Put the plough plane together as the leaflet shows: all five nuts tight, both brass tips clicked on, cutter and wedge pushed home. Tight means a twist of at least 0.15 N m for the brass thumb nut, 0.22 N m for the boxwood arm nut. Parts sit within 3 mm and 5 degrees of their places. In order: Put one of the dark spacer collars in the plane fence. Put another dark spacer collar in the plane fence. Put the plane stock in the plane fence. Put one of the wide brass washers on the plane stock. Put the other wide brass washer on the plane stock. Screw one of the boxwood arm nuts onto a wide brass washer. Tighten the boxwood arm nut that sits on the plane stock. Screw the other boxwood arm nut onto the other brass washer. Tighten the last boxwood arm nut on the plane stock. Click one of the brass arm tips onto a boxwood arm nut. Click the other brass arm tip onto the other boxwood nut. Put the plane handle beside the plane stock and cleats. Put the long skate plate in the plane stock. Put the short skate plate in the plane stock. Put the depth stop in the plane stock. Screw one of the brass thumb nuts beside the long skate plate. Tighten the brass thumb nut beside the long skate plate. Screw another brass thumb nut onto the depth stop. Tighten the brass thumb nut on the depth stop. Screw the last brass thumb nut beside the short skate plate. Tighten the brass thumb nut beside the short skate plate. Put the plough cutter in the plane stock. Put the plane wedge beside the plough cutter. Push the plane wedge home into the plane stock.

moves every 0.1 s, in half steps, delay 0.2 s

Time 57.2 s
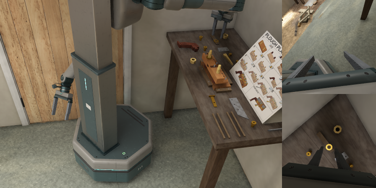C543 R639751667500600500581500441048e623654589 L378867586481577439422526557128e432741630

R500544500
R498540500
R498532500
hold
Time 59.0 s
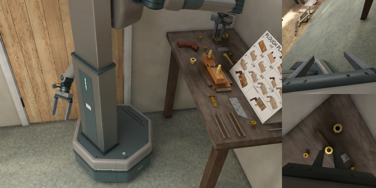C543 R639755666501600500581500441032e623656587 L378867586481577439422526557128e432741630

R473452375e525458377 Le504502500
R473452375
R471452373
R471450375
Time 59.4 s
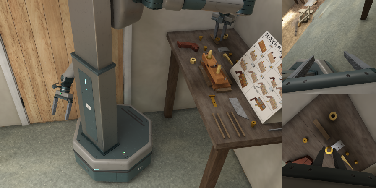C543 R635746649501600501581500441033e628649569 L378867586481577439422526557128e431741630

R471452373
R471450375
R473452375
R473452375e477470377
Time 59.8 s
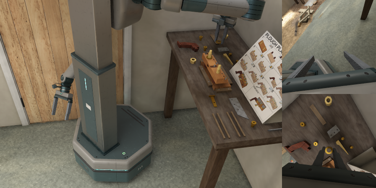C543 R631738628501600501581500441033e629643547 L378867586481577439422526557128e432741630

R473454375
R471458373
R469462373
R469470371
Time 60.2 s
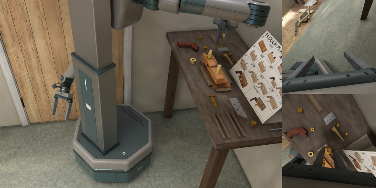C543 R626730607501600501581500441032e625639525 L378867586481577439422526557128e432742629

R471480369
R471490369
R471496369
R471500375
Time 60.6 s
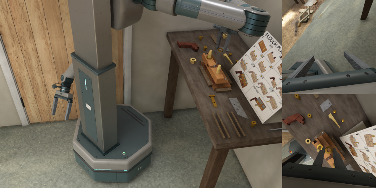C543 R622725585501600501581500441032e616637503 L378867586481577439422526557128e433742629

R473502389
R478506417
R487510446
R493508472
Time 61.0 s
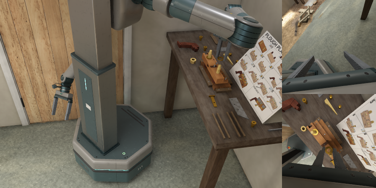C543 R617725564500600501581500441032e602638483 L378867586481577439422526557128e433742630

hold
hold
hold
hold
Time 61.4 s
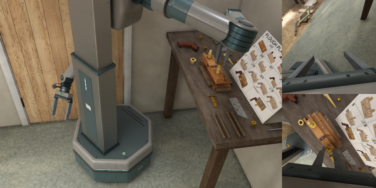C543 R616727557500600500581500441032e596637478 L378867586481577439422526557128e433742630

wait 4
R498504504
R498510504
R498516504
R498518502
R498518502
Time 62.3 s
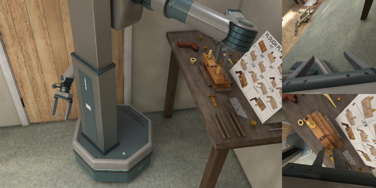C543 R616727558500600500581500441032e597637478 L378867586481577439422526557128e433742630

R498516502
R498510502
hold
hold
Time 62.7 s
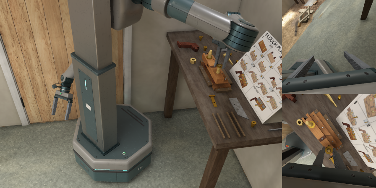C543 R616731558500600500581500441032e598638479 L378867586481577439422526557128e433742630

hold
R496502500
R496506498
R498510498
R498512500
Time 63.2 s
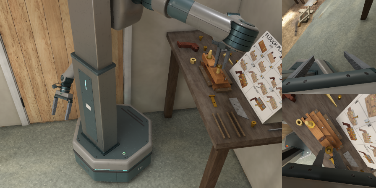C543 R616732558500600500581500441032e598638479 L378867586481577439422526557128e433742630

R498520500
R498526502
R498534500
R498536500
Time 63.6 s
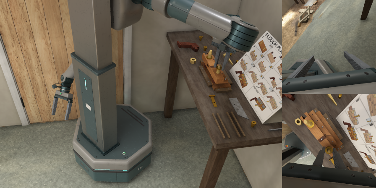C543 R615734558500600500581500441032e598638480 L378867586481577439422526557128e433742630

R498530500
R498522500
hold
R498504500
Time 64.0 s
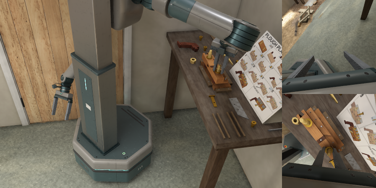C543 R615740558500600500581500441032e600639482 L378867586481577439422526557128e433742630

hold
hold
R498500500500500500511
hold
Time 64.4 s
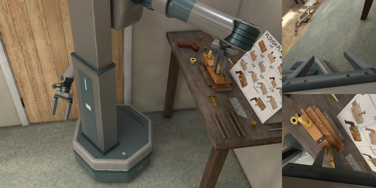C543 R615742558500600500581500441032e600639482 L378867586481577439422526557128e433742630

hold
hold
R498492500500500500506
R498480500
R498452502
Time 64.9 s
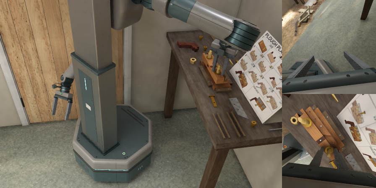C543 R615742558500600500581500441043e600639482 L378867586481577439422526557128e433742630

R498420502
R494408508500496500500
R488416518500486500500
R479442537500474500500
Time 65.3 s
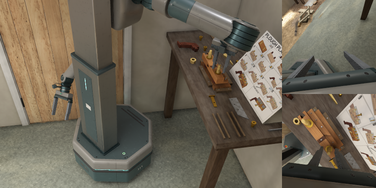C543 R616735558500600500581500441049e599638480 L378867586481577439422526557128e433742630

R471468555500464500500
R468486567498456500500
R464494571498452500500
R462498573500452500500e556500569
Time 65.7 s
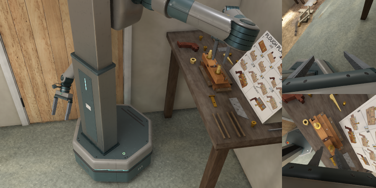C543 R613724563500600501587500451049e600637481 L378867586481577439422526557128e433742630

R462498573500452500500e554496573 Le496498500
R462498573500450500500
R462498573500450500500
R462498573500450500500
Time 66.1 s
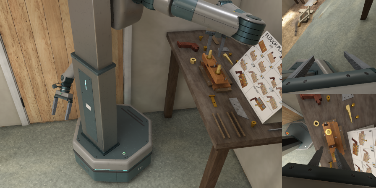C543 R607724575500600500597500477049e609638492 L378867586481577439422525557128e432741630

R462498573502452500500
R462498571502452500500
R462498571500452500500e540498589
R460498573500450500500e539496597
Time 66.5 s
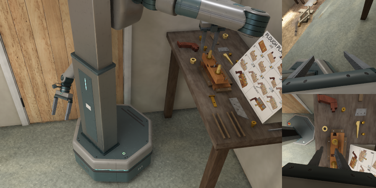C543 R602724587500600500600500506049e618638506 L378867586481577439422526557128e432741630

R462498573500450500500e535496597
R464504569500452500500e528500593
R466514563500458500500
R473540547502468500500
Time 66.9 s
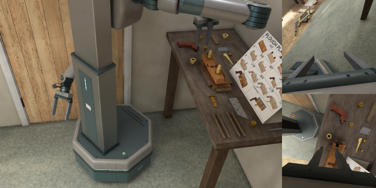C543 R596724599500600500594500534049e625638522 L378867586481577439422526557128e432741630

R483578528
R490606510
R496618502500498500500e499562524
R498606500e498552518
